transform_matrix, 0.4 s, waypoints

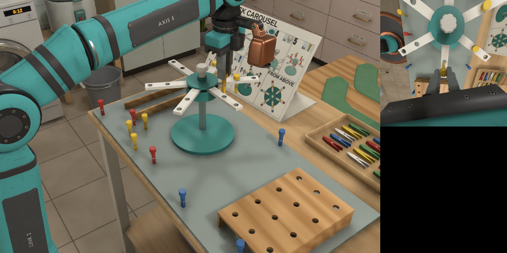R 617 230 287, 0 0 -100, 81 59 -1, 17. Camera 297 -625 807, 20 77 -61, 96 -27 -3
matrix: -0.593 0.805 -0.004 0.617 0.805 0.593 -0.004 0.230 -0.001 -0.006 -1.000 0.287; gripper: 0.017

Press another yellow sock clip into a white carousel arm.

matrix: -0.588 0.809 -0.003 0.619 0.809 0.588 0.000 0.233 0.001 -0.002 -1.000 0.281; gripper: 0.000
